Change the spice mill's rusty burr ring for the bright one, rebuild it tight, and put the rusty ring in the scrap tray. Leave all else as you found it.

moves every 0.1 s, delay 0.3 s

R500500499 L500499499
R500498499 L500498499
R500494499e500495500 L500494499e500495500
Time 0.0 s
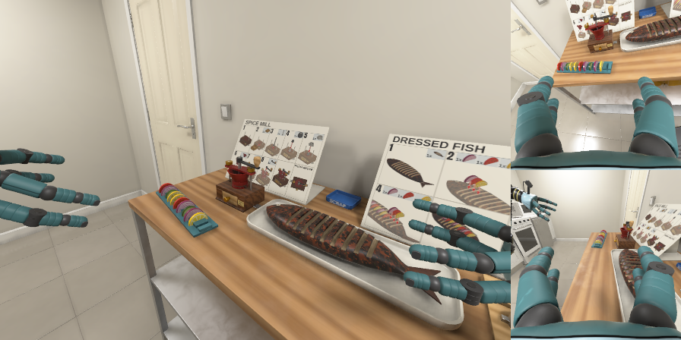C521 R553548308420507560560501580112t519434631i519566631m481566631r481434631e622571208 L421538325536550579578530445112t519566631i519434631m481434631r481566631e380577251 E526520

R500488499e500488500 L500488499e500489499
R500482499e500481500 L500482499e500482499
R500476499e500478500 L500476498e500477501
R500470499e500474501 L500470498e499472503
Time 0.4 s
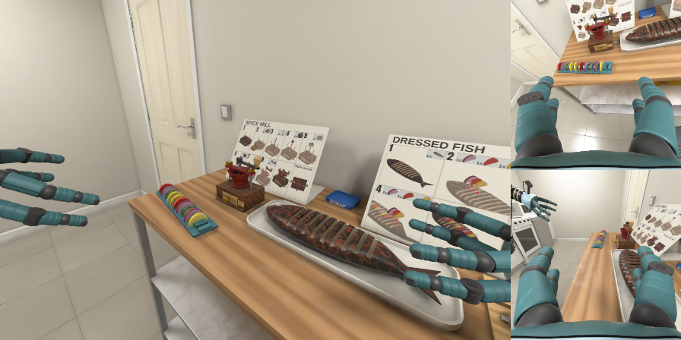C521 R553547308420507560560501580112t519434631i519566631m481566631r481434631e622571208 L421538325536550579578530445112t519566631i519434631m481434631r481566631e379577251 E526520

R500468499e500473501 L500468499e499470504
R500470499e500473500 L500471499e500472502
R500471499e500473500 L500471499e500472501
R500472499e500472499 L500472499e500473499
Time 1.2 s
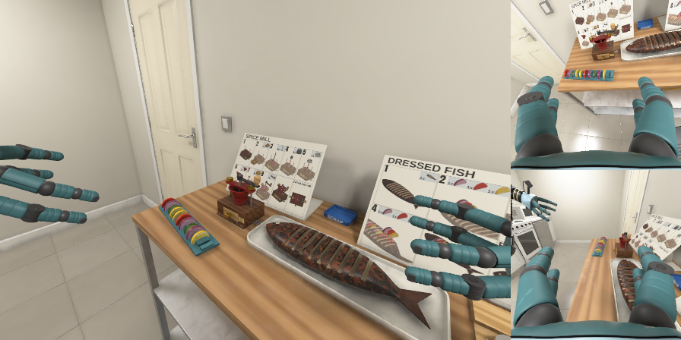C521 R553546308420507560560501580112t519434631i519566631m481566631r481434631e622570208 L421536325536550579578530445112t519566631i519434631m481434631r481566631e379576252 E526520

R500473499e500473500 L500472499e500473500
R500473499e500472499 L500473499e500473499
R500472499e500472500 L500472499e500473500
R500471499e500472500 L500472499e500472500
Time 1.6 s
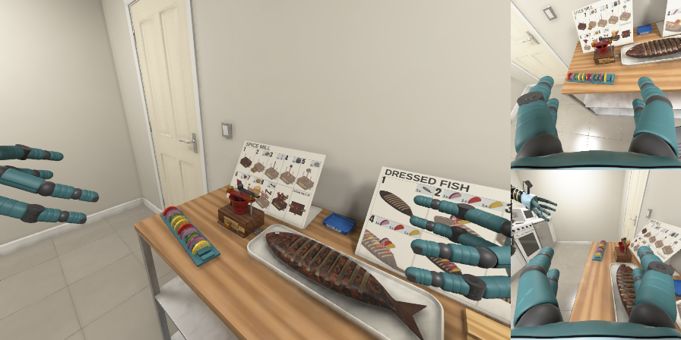C521 R553546308420507560560501580112t519434631i519566631m481566631r481434631e622570208 L422536325536550579578530445112t519566631i519434631m481434631r481566631e379576252 E526520

R500472498e500473500 L500472499e500473500
R500472498e500473500 L500472499e500473500
R500473498e500473500 L500472498e500473499
R500474499e500473500 L500473498e500474499
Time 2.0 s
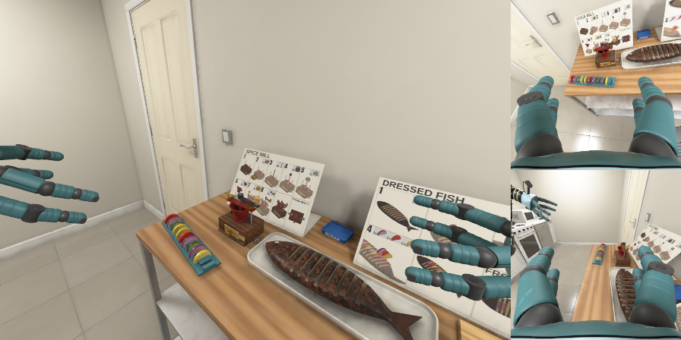C521 R553546308420507560560501580112t519434631i519566631m481566631r481434631e622570208 L422536325536550579578530445112t519566631i519434631m481434631r481566631e379576252 E526520

R500477499e500474499 L500477498e501477497
R500482499e500477498 L500482499e501481495
R500488499 L500488499e501487496
L500494499
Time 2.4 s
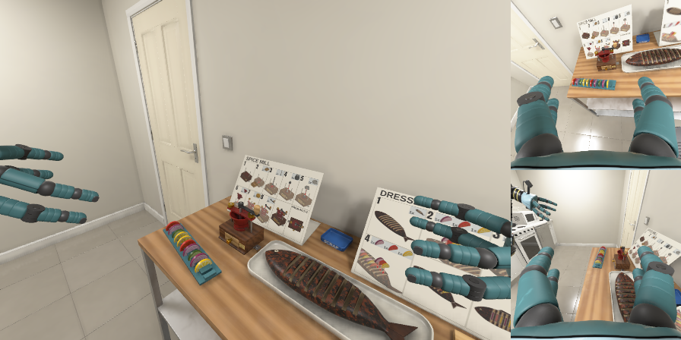C521 R553546308420507560560501580112t519434631i519566631m481566631r481434631e622572208 L422536325536550579578530445112t519566631i519434631m481434631r481566631e379577252 E526520

hold
hold
E499501
E484508
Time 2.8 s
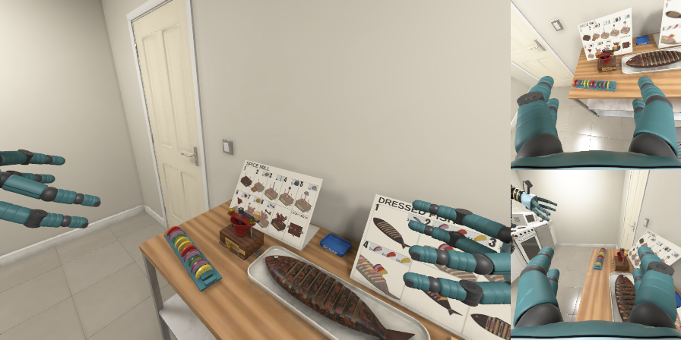C521 R553548308420507560560501580112t519434631i519566631m481566631r481434631e622571207 L422538325536550579578530445112t519566631i519434631m481434631r481566631e380577251 E526520

E456521
E422537
E395550
E382556
E388553
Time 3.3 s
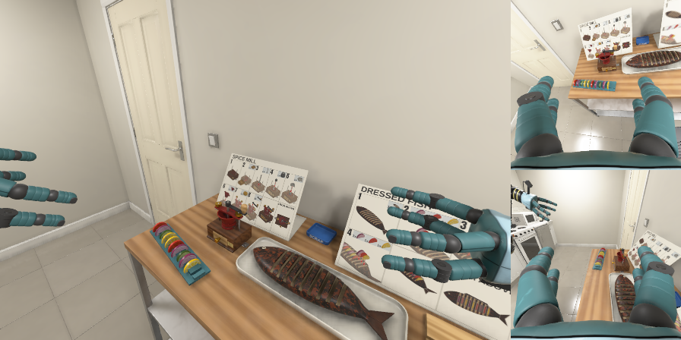C525 R540546315412507547547501588112t519434631i519566631m481566631r481434631e623569227 L408537312523550583586530458112t519566631i519434631m481434631r481566631e377575233 E517525

E412542
E447525
hold
hold
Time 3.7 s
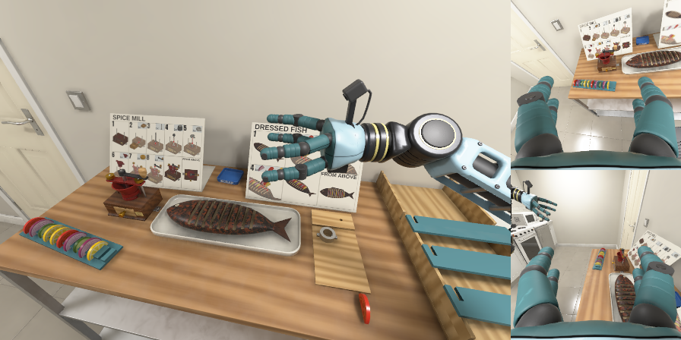C537 R500542326400507506506501600112t519434631i519566631m481566631r481434631e612564280 L380532267486550586595530498112t519566631i519434631m481434631r481566631e386571182 E493536

hold
hold
hold
hold
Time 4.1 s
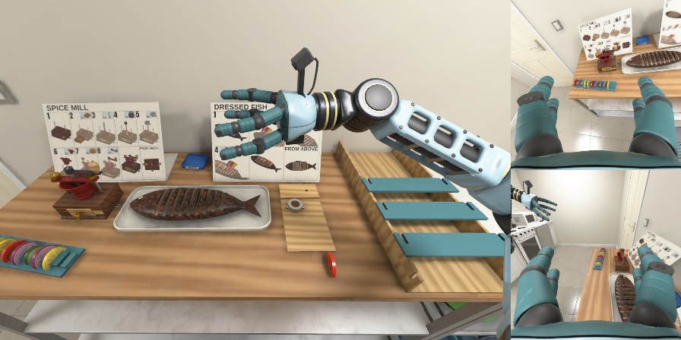C540 R487540325401507493493501600112t519434631i519566631m481566631r481434631e604563295 L376531252475550583595530510112t519566631i519434631m481434631r481566631e393570168 E485540

hold
R500500500501501500500
R500500503504502500500
R498500507509504500500
R497499513514507500500
R496498518519510500500
R496495522525512501500
R495492525530513501500
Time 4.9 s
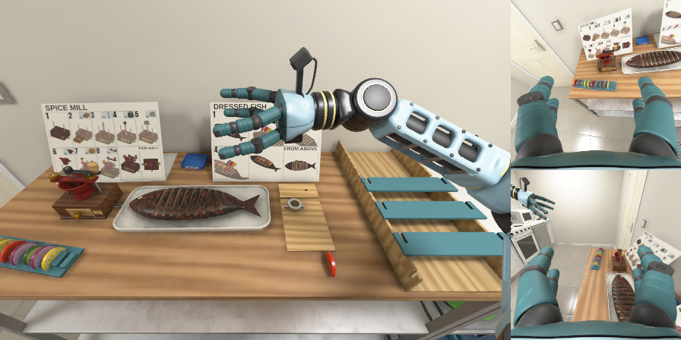C540 R486540327400507496496495600112t519434631i519566631m481566631r481434631e604563295 L376531252475550583595530510112t519566631i519434631m481434631r481566631e393570168 E485540

R496487526536514502500
R496480526541516503500
R497473523547516503500e494499506
R497465517552516504500
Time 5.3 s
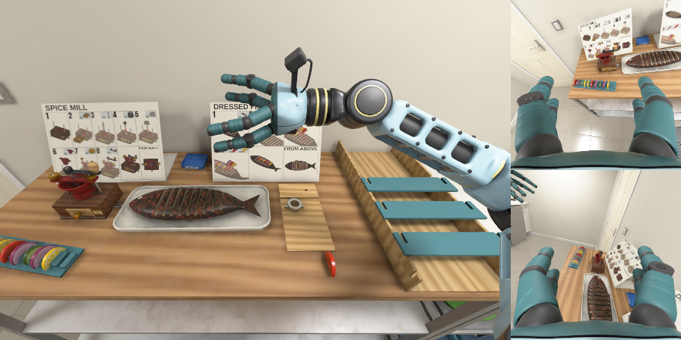C540 R484539334401506509507470595112t519434631i519566631m481566631r481434631e603562296 L376531252475550583595530510112t519566631i519434631m481434631r481566631e393570168 E485540

R497459508557515505500
R496454496562513506500
R494453481567510506500
R493455466571508506500e492493507
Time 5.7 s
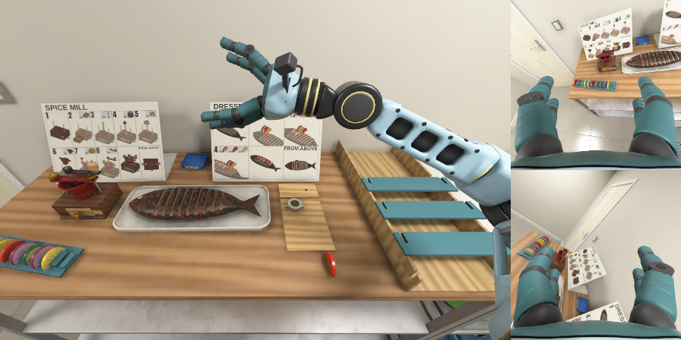C540 R483531344404493527524427564112t519434631i519566631m481566631r481434631e601562299 L376530252475550583595530510112t519566631i519434631m481434631r481566631e393569168 E485540

R490463451574505505500e492490508
R488475437577501504500e491491508
R486491426579497502500e490494509
R485511420580494500500e490492508
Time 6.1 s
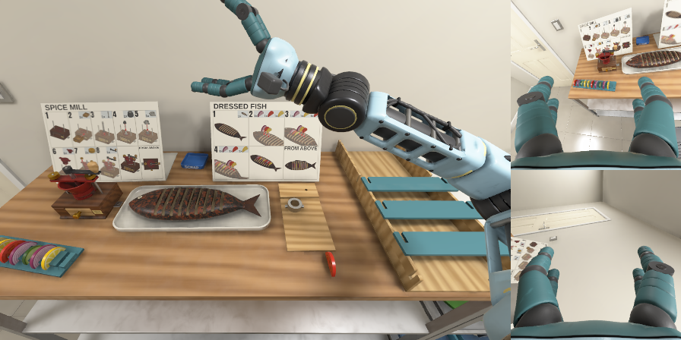C540 R481514339409465523534406491112t519434631i519566631m481566631r481434631e598560301 L376530252475550583595530510112t519566631i519434631m481434631r481566631e393569168 E485540

R486533421580491498500e489492508
R488553427580487495500e489491508
R492571440579485491500e487489508
R497584458578484487500e488487507
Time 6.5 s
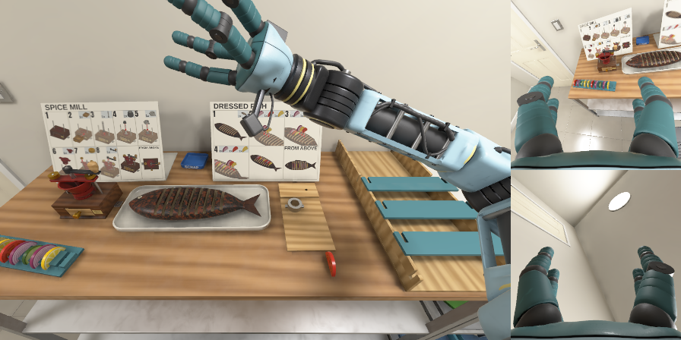C540 R475510312411460478538462416112t519434631i519566631m481566631r481434631e594557305 L376530252475550583595530510112t519566631i519434631m481434631r481566631e393569168 E485540

R503592478575484484500e489487506
R509592499572484481500e488486506
R515587519569485478500e490486505
R520578536565487476500e488486505
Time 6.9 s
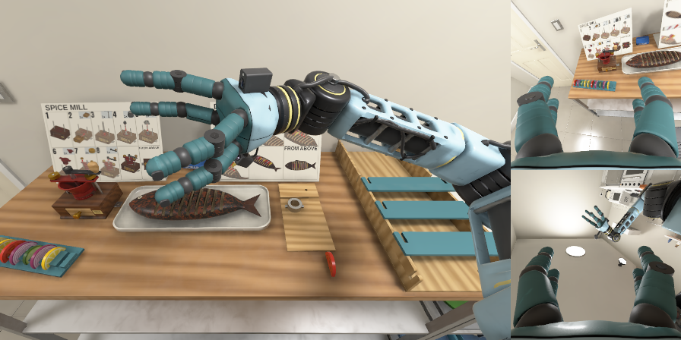C540 R472532293415499447550531419112t519434631i519566631m481566631r481434631e591555306 L376530252475550583595530510112t519566631i519434631m481434631r481566631e393569169 E485540

R524565549561489475500e490487504
R526550558556492475500e489488504
R528535562552494475500e490487503
R528521562547497476500e490489503
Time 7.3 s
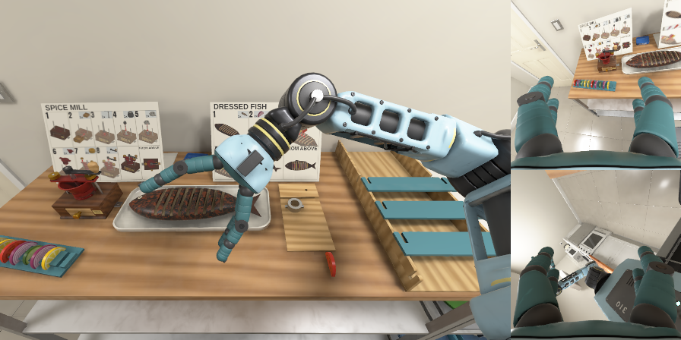C540 R477564296431559458572564474112t519434631i519566631m481566631r481434631e588551308 L376530252475550583595530510112t519566631i519434631m481434631r481566631e393569169 E485540

R528509558543499477500e491488502
R526500552538500479500e492490502
R523493545532501482500e493492502
R520490538527502485500e493495502
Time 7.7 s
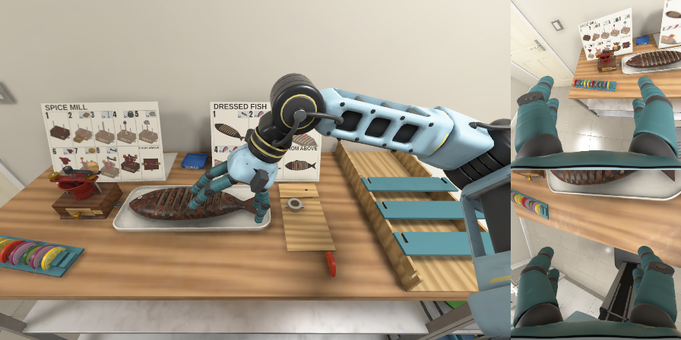C540 R486580318456590501588544517112t519434631i519566631m481566631r481434631e585548309 L376530252475550583595530510112t519566631i519434631m481434631r481566631e393569168 E485540

R517489530522503488500
R513489521517502491500
R509491513511502494500
R505495506506501497500
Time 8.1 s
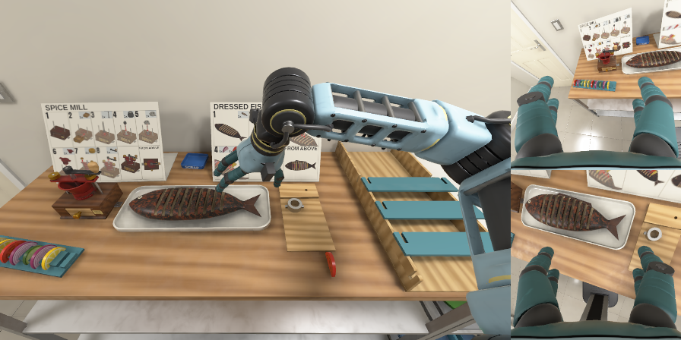C540 R495579336476590537595513528112t519434631i519566631m481566631r481434631e583545310 L376531252475550583595530510112t519566631i519434631m481434631r481566631e393569168 E485540

hold
R501499500
R501499499501500500500
hold
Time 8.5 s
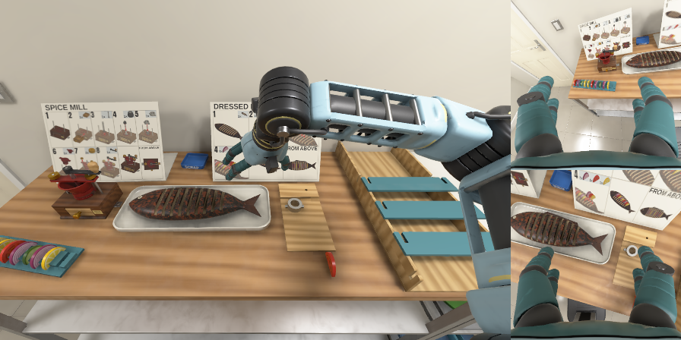C540 R498576343485584552596500527112t519434631i519566631m481566631r481434631e582543310 L376530251475550583595530510112t519566631i519434631m481434631r481566631e393569168 E485540

hold
hold
B501503499
B502509498
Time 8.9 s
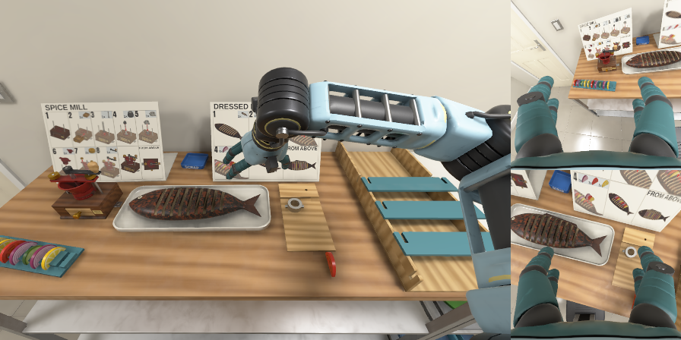C540 R498576343485584553596500527112t519434631i519566631m481566631r481434631e582543310 L376530252475550583595530510112t519566631i519434631m481434631r481566631e393569168 E485540

B503515496
B504521495
B506528493
B508534492
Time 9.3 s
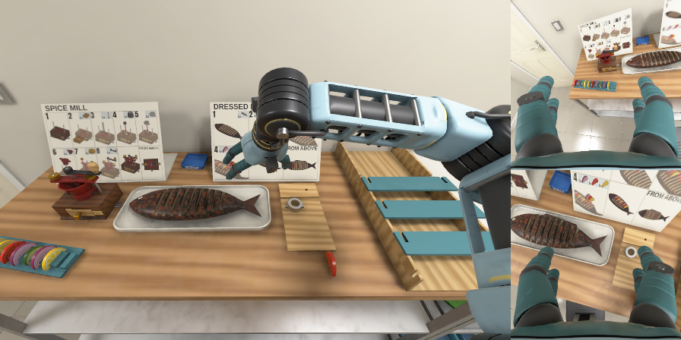C540 R498576343485584553596500527112t519434631i519566631m481566631r481434631e580543310 L376530252475550583595530510112t519566631i519434631m481434631r481566631e392569168 E485540

B509538490
B509543489
B510548488
B512552487
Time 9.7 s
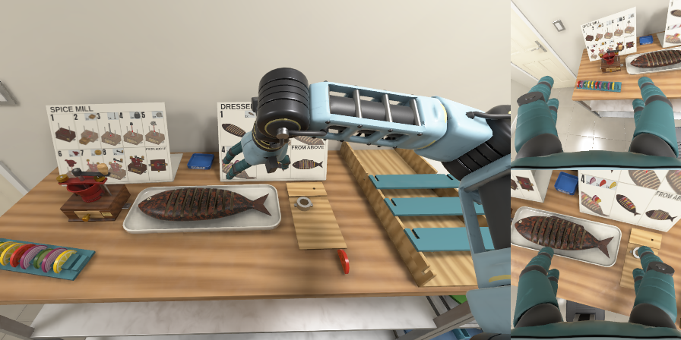C540 R498576343485584553596500527112t519434631i519566631m481566631r481434631e581543310 L376530252475550583595530510112t519566631i519434631m481434631r481566631e393569169 E485540

B513556486
R499500500 B513559485
B514561485
B514563484
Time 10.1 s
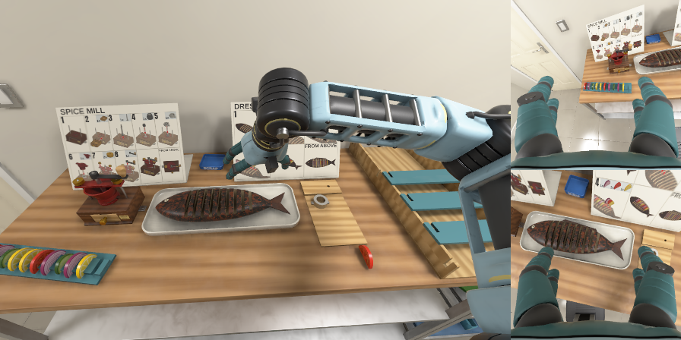C540 R498576343485584553596500527112t519434631i519566631m481566631r481434631e581543310 L376530252475550583595530510112t519566631i519434631m481434631r481566631e393569169 E485540

B514564484
B515565484
B515565484
B515565483
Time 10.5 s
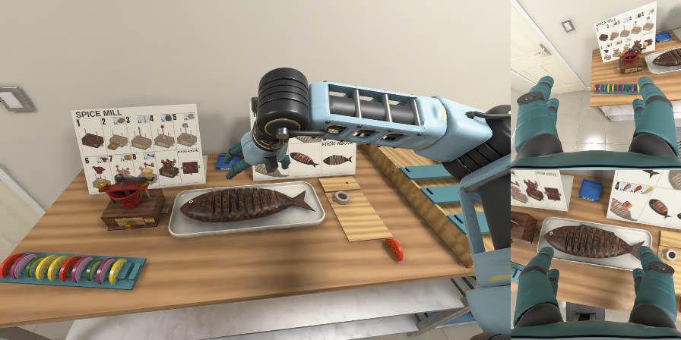C540 R498576343485584553596500527112t519434631i519566631m481566631r481434631e581543310 L376530252475550583595530510112t519566631i519434631m481434631r481566631e393569169 E485540

B514564484
B514562484
B513559485
B513557486
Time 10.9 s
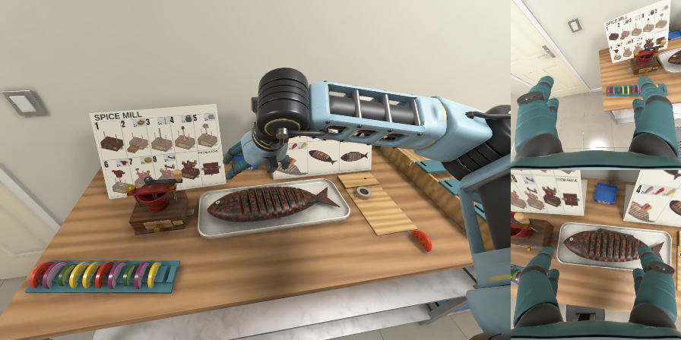C540 R498576343485584553596500527112t519434631i519566631m481566631r481434631e579543309 L376530252475550583595530510112t519566631i519434631m481434631r481566631e390569169 E485540

B512553487
B511549488
B510545489
B509540490
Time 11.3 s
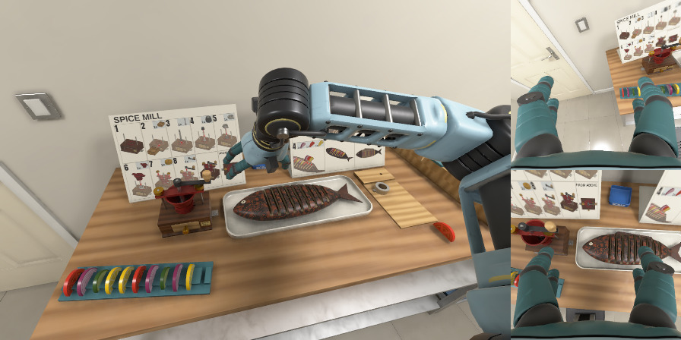C540 R499576343485584553596500527112t519434631i519566631m481566631r481434631e580543309 L377530252475550583595530510112t519566631i519434631m481434631r481566631e390569169 E485540

B507534491
B506529492
B505523494
B504517496
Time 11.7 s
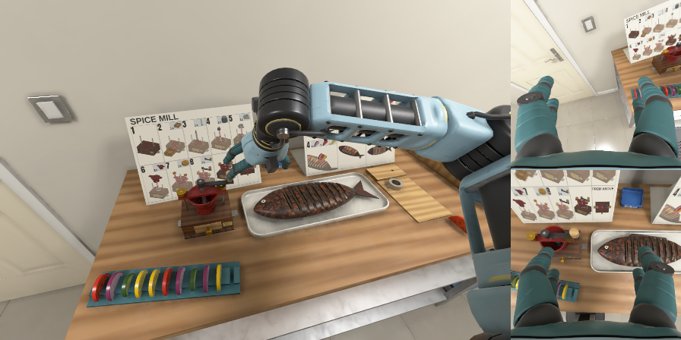C540 R499576343485584553596500527112t519434631i519566631m481566631r481434631e581543309 L377531252475550583595530510112t519566631i519434631m481434631r481566631e392569169 E485540

B502511497
hold
hold
hold
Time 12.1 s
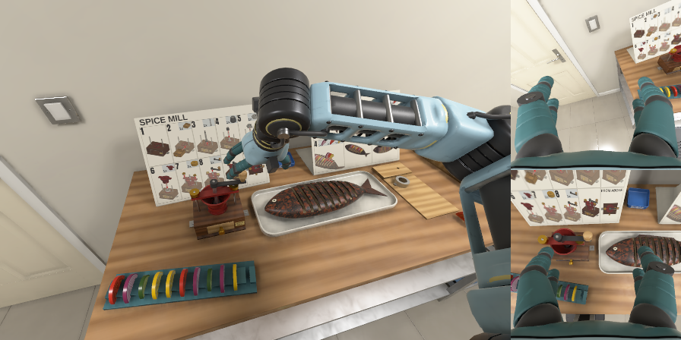C540 R499576343485584553596500527112t519434631i519566631m481566631r481434631e583543310 L377531252475550583595530510112t519566631i519434631m481434631r481566631e394569169 E485540

hold
hold
hold
hold
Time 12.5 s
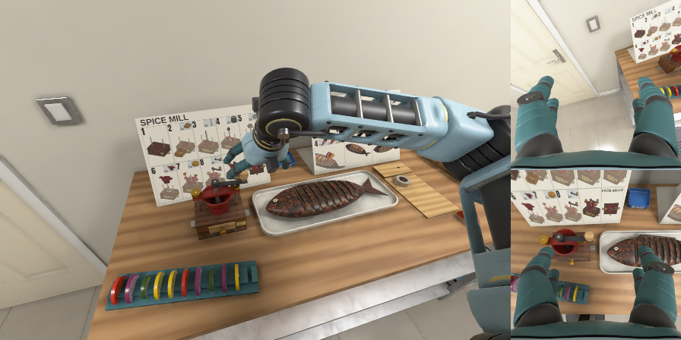C540 R498576343485584553596500527112t519434631i519566631m481566631r481434631e581543310 L377530252475550583595530510112t519566631i519434631m481434631r481566631e393569169 E485540

hold
hold
hold
hold
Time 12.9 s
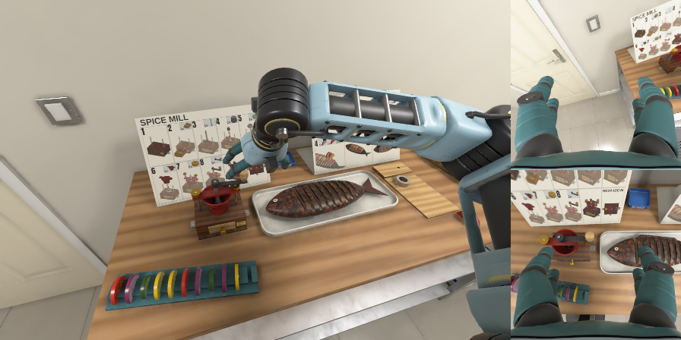C540 R498576343485584553596500527112t519434631i519566631m481566631r481434631e582543310 L376530251475550583595530510112t519566631i519434631m481434631r481566631e393569168 E485540

E501501
E515506
E538515
E557523
E558523
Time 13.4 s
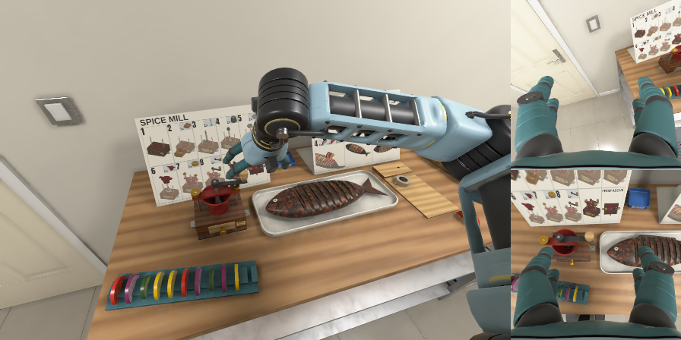C540 R498576343485584553596500527112t519434631i519566631m481566631r481434631e582543310 L376530252475550583595530510112t519566631i519434631m481434631r481566631e393569169 E485540

hold
hold
hold
hold
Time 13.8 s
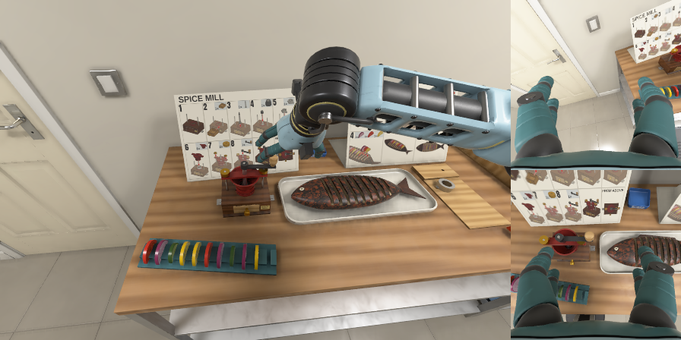C545 R523574341497584555600500505112t519434631i519566631m481566631r481434631e597541290 L384529278494550586595530489112t519566631i519434631m481434631r481566631e383567193 E498545

hold
hold
hold
R499503500t500508500i500492500m500492500r500508500 L509504505498502501500t500492500i500509500m500509500r500491500
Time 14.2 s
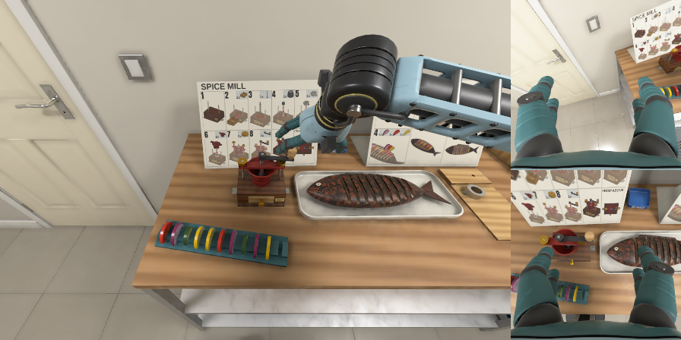C546 R528574340499584555600500501112t519434631i519566631m481566631r481434631e600541286 L386528283497550587594530486112t519566631i519434631m481434631r481566631e381567198 E500546

R498507502t500512500i500488500m500488500r500512500 L517510512495505503500t500488500i500512500m500512500r500488500
R497510504t500511500i500489500m500489500r500511500 L527516521492509505500t500489500i500512500m500512500r500488500
R497511505t500511500i500489500m500489500r500511500 L534521526490511506500t500489500i500511500m500511500r500489500
R497511505t500511500i500489500m500489500r500511500 L539524530488512507500t500489500i500511500m500511500r500489500
R497510505t500511500i500489500m500489500r500511500 L540525531488513507500t500489500i500511500m500511500r500489500
R497510505t500511500i500489500m500489500r500511500 L541525531488513507500t500489500i500511500m500511500r500489500
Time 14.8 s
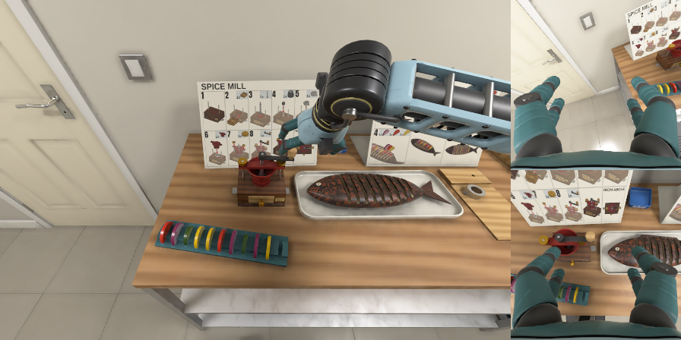C546 R527575341499584555600500501095t519445631i519556632m481556632r481444631e599542287 L391531287500554584593532480095t519555631i519444631m481444631r481556631e380565200 E500546

R496510504t500511500i500489500m500489500r500511500 L541525531488513506500t500489500i500511500m500511500r500489500
R496511504500501500500t500511500i500489500m500489500r500511500 L541525531488513506500t500489500i500511500m500511500r500489500
R496511505t500512500i500489500m500489500r500511500 L541525531488513507500t500488500i500511500m500511500r500489500
R497511505t500505500i500489500m500489500r500511500 L541525531488513507500t500490500i500512500m500512500r500488500
